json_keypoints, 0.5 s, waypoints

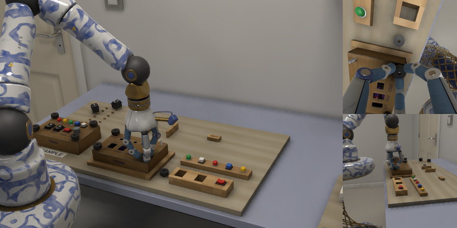R 356 -168 84, 0 0 -100, -96 28 0, 20, tips 0 -17 146, 14 8 146, -17 9 147. Base. Camera -592 -832 766, 77 46 -44, 48 -87 -7
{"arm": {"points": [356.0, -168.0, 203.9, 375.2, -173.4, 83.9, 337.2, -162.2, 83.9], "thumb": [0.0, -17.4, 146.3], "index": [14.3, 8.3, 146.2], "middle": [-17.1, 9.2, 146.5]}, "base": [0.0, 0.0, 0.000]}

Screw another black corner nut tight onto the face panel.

{"arm": {"points": [355.9, -167.4, 205.0, 376.8, -173.7, 85.1, 335.7, -160.8, 85.0], "thumb": [0.0, -18.6, 146.6], "index": [15.7, 8.3, 146.4], "middle": [-19.2, 9.8, 146.9]}}
